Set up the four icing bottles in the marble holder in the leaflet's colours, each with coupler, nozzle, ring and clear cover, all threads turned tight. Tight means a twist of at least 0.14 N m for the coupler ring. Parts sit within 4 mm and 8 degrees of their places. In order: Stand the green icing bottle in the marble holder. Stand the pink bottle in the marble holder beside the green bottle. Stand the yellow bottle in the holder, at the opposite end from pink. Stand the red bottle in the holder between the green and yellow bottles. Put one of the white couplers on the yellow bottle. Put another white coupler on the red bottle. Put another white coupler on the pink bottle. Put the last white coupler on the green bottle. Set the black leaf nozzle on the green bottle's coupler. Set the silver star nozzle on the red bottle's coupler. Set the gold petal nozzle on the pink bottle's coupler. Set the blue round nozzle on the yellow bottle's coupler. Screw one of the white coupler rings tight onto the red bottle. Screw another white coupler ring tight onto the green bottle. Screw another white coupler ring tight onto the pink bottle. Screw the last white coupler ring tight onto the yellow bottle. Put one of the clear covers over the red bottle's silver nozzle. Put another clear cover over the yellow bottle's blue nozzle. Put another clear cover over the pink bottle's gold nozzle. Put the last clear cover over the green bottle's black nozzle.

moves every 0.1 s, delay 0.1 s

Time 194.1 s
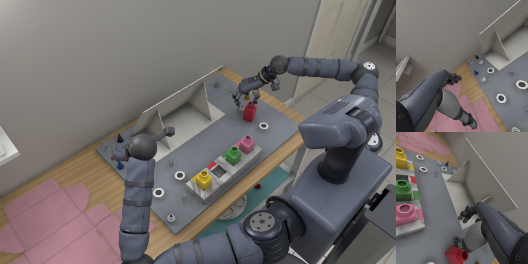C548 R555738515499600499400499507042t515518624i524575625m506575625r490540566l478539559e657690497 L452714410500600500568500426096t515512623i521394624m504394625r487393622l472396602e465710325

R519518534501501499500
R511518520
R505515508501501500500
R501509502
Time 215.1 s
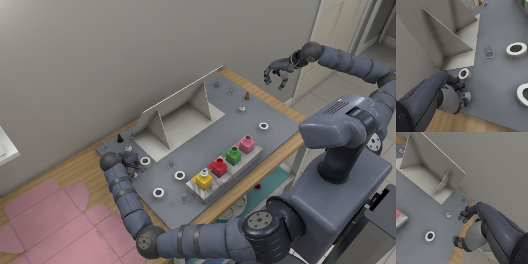C548 R580718518500600500425500566041t515519624i524575626m506575626r490540566l479539559e676688487 L438771444500600499478499402009t515465624i523441625m506442624r490460563l479461557e470730354

L502486500t502492498r500500497l501499498
L511476500r500500497l500500498
L524470500t502491497i499506498m500504498r500500497l500500498
L537471499r500499497l500500498
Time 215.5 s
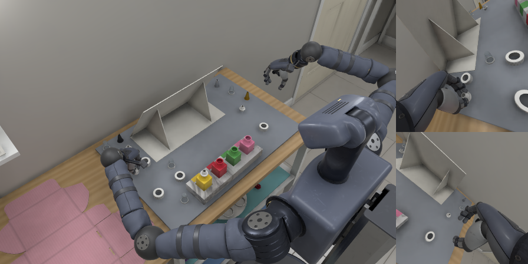C548 R580718518500600500425500566041t515519624i524575626m506575626r490540566l479539559e676688487 L442764444500600499479499402008t515465624i523441625m506442625r490460559l479460554e469728353

L546475499l500499498
L551479499t502489497i499507498
L551482499t502488496i499508497m500505498r499499499l500499499
L552483499t502487496
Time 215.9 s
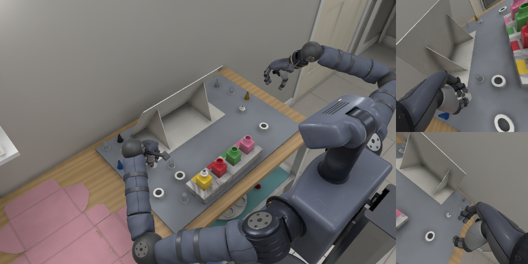C548 R580718518500600500425500566041t515519624i524575626m506575626r490540566l479539559e676688487 L462753444499600500479499402008t515465624i524442625m506443624r490459557l478459552e468728347

L552483499r500498499
L552482499
L552482499
L552483499500501499500
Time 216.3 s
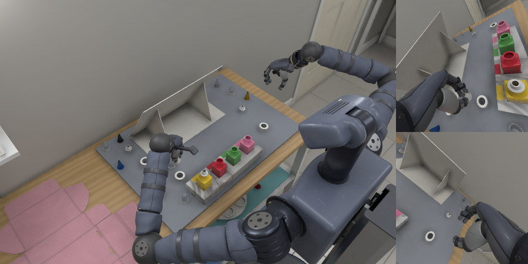C548 R580718518500600500425500566041t515519624i524575626m506575626r490540566l479539559e676688487 L485745444499600500479499402007t515465624i524442625m507443624r490457556l478458551e468728348

L552483499
L552483500
L551486499
L549493499
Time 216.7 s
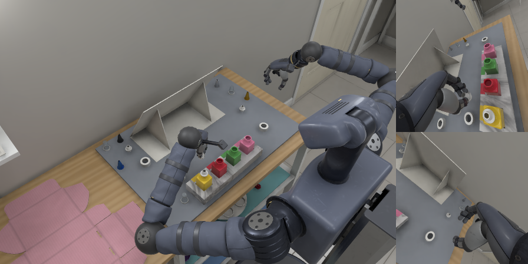C548 R580718518500600500425500566041t515519624i524575626m506575626r490540566l479539559e676688487 L508738444499600500478500402007t515465624i524442625m507443624r490457556l478458551e469727356

L543500499
L527507499
L511511500500500499500
L502508500
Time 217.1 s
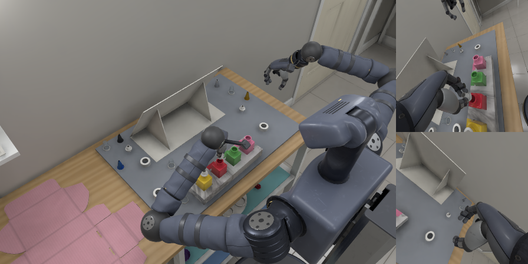C548 R580718519500600500425500566041t515519624i524575626m506575626r490540566l479539559e676688487 L523739444499600500479500402007t515465624i524442625m507443624r490457556l478458551e471728366

hold
Lt503488496i498508497m499506497
hold
L500501500501500500500
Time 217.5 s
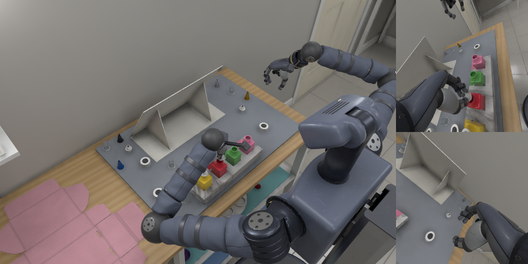C548 R580718518500600500425500566041t515519624i524575626m506575626r490540566l479539559e676688487 L523740444500600500479500402007t515465624i524442625m506444624r490457556l478458551e472730365

L499504499504500502500m500504498
L499507498507500503500
L499511498506500502500
L500513498504500501500
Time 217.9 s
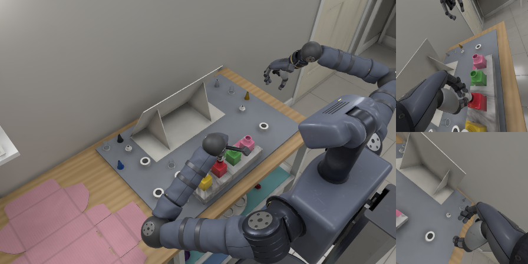C548 R580718518500600500425500566041t515519624i524575626m506575626r490540566l479539559e676688487 L523743444498600507478506403007t515465624i524442625m506444624r490457556l478458551e472731363

L499511499
L500510499e500502495
Re500496499 L500511500e500501497
Lt501487496i498507498
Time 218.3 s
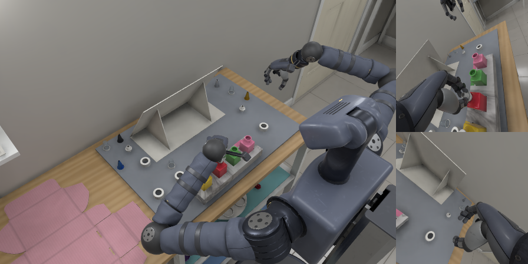C548 R581718518500600500425500566041t515519624i524575626m506575626r490540566l479539559e676687486 L522745444497599511479510403007t515465624i524442625m506444624r490457556l478458551e472733359

hold
hold
hold
Lt501493498i499504499m500502499
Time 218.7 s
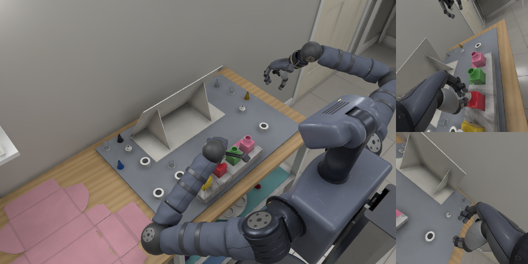C548 R580718518500600500425500566041t515519624i524575626m506575626r490540566l479539559e676687486 L522747444497600509479508403007t515464624i524441625m506444624r490457556l478458551e472734358

L500501500t500499500i500501500m500501500
Lt500502500i500499500m500499500
L500500500t500503500i500498500m500497500
L500496500t500504500i500496500m500496500
L499490501t500507500i500493500m500491501r500501502l500501501
L494481505498500499500t500512500i500487500m500485501r500501504l501502503
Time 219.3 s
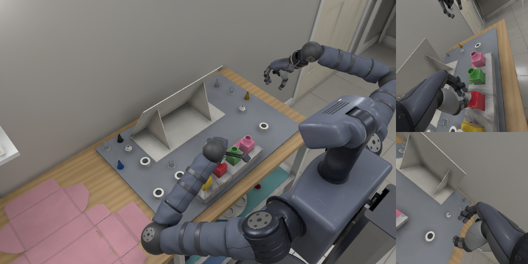C548 R580718518500600500425500566041t515519624i524575626m506575626r490540566l479539559e676687486 L522746444497600509478508403015t515469624i524437626m506440624r490457556l478458551e472733359

L488477510496500499500l500502505
L478482517496500499500i499494500r500501506l500501505
L469491523496500499500t500503501l500500502
L467497524497500499500r500501505l500500502
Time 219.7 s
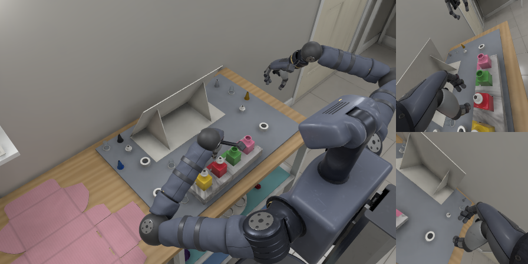C548 R580718518500600500425500566041t515519624i524575626m506575626r490540566l479539559e676687486 L517738448498600504479504402038t515479624i524426626m506427625r490459561l478461556e471728364

L471500521498500499500r499500502l501501502
L480500515r500500502l501501502
L488500509499500500500r500500501
L494500504l500500501
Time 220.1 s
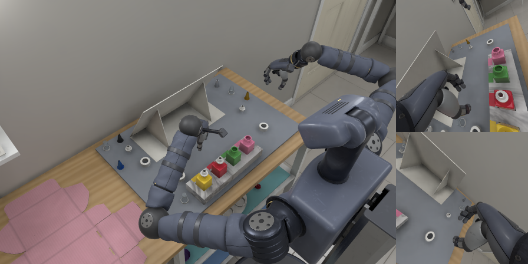C548 R580718518500600500425500566041t515519624i524575626m506575626r490540566l479539559e676687486 L505738456500600501479500402040t514481625i523426626m506426625r490460566l479461559e471725367

hold
hold
hold
B500500496
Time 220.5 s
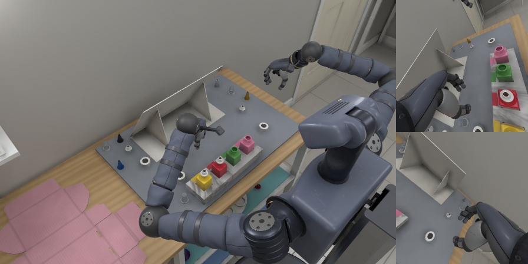C548 R580718518500600500425500566041t515519624i524575626m506575626r490540566l479539559e676687486 L503738457500600500478500402040t515481625i523426626m506426625r490460566l479461559e471725368

B500500485
B500500469
R502500500500501500500 L502500501 B500500454
B500500442
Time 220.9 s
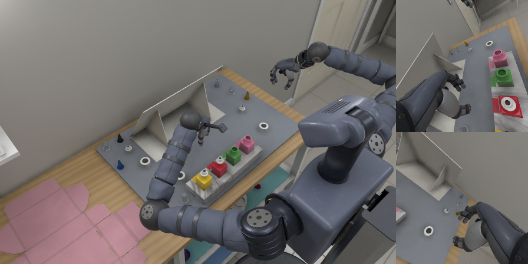C548 R589718519500600500430500571041t515519624i524575626m506575626r490540566l479539559e681687483 L509738463500600500472500404040t515481625i523426626m506426625r490460566l479461559e471725373

R503500500 L503500501 B500500435
B500500432
B500500432
B500500437
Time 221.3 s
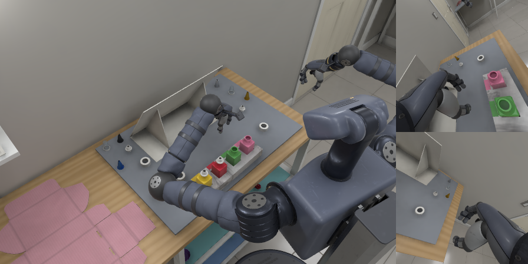C548 R620718518500600500446500584041t515519624i524575626m506575626r490540566l479539559e701687465 L530738479500600500454500411040t515481625i523426626m506426625r490460566l479461559e474725398

B500500446
R499500500 B500500459
L498500500 B500500474
R498500500 B500500489
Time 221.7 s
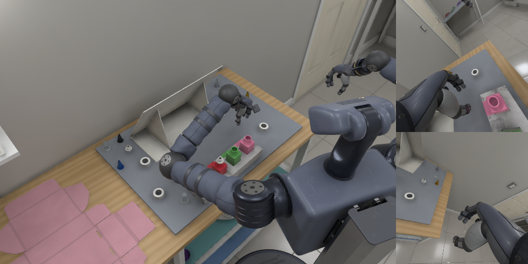C548 R643718513500600500459500591041t515519624i524575626m506575626r490540566l479539559e716687446 L548738488499600500441500419040t515481625i523426626m506426625r490460566l479461559e481725418

R497500500 L497500499
hold
hold
hold
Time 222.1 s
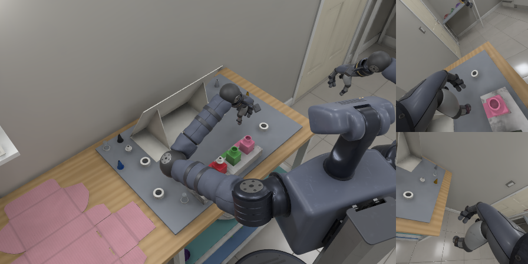C548 R643718512500600500460500592041t515519624i524575626m506575626r490540566l479539559e717687444 L548738489500600500440500420040t515481625i523426626m506426625r490460566l479461559e481725420

hold
L501502506500498500500t500494500i500505500m500504501
L501505513500496500500
L503509525500494500500i500505500m500504500
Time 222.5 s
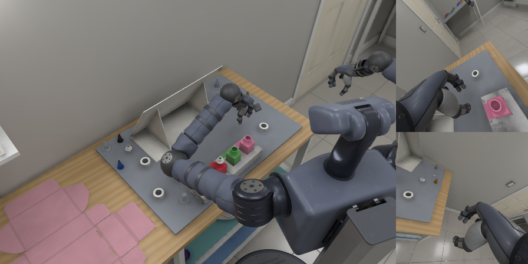C548 R643718512500600500460500592041t515519624i524575626m506575626r490540566l479539559e717687444 L548739491500600500443500418032t515476625i523430626m506429626r490460566l479461559e483725422

L505512536500491500500t501495498r500500499
L507515544500488500500t500499500r499500500
L508517549501486500500t500501500m500501500
L508517550501486500500
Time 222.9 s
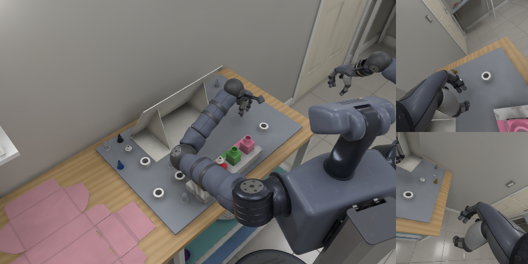C548 R643718513500600500460500592041t515519624i524575626m506575626r490540566l479539559e717687444 L550744507500600499455499411027t515473624i523432626m506431625r490460566l479461559e489726428

L507518550501487500500
L507519550501488500500r501500500
L507521548501489501500
L506523542501488501500
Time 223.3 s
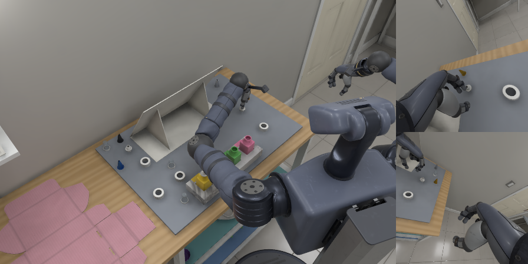C548 R643718512500600500460500592041t515519624i524575626m506575626r490540566l479539559e717687444 L554753529500600499472499404028t515475624i523432626m506432625r490460566l479461560e504724438

L505523534502487500500
L503519521502488500500
L501514509501491500500
L499507502
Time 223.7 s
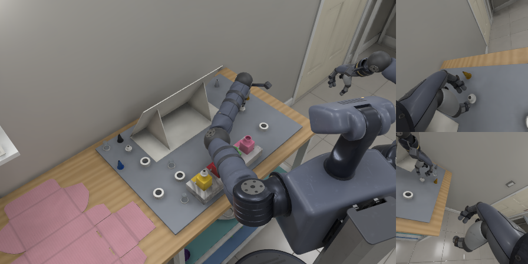C548 R643718513500600500460500592041t515519624i524575626m506575626r490540566l479539559e717687444 L555762541500600499489499401028t515475624i523432626m506432625r490460566l479461560e519722444

L499502500
hold
hold
L500504500t500499500i500501500
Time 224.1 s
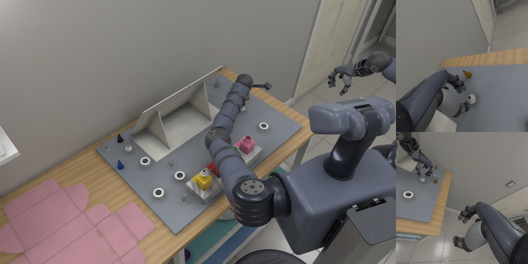C548 R643718512500600500460500592041t515519624i524575626m506575626r490540566l479539559e717687444 L555763541500600500491500400028t515475624i523432626m506432625r490460566l479461560e520723444

L500509500t501494499i500503499m500502499r500500499l500500499
L500514500t500499500i500501500m501500500r499500500l500499500
L500516500t500495499i500503500m500502500r500500499
L500515499t500501500i500499500m500501500r500500501l500500501
